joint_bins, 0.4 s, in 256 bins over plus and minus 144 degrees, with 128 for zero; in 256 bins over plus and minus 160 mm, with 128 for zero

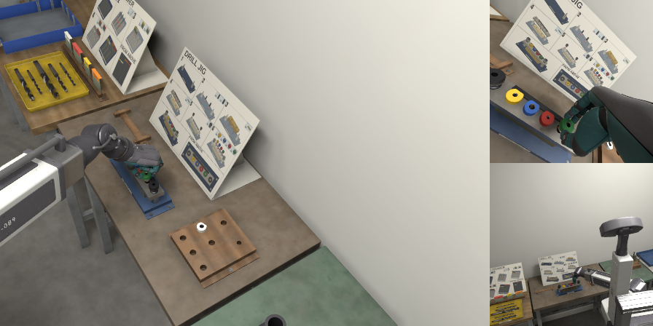R joints -39 79 52 -26 -50 45, 567 353 103, 1 0 -100, 100 9 1, 19, tips 15 29 122, 23 62 123, 6 64 123, -8 29 64, -17 31 57. Torso joints 704. Base. Camera 361 -523 1093, 36 59 -72, 89 -44 9

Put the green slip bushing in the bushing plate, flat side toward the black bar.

128 127 129 127 128 129 12 128 128 128 128 128 128 128 128 128 128 128 128 128 128 128 128 128 128 128
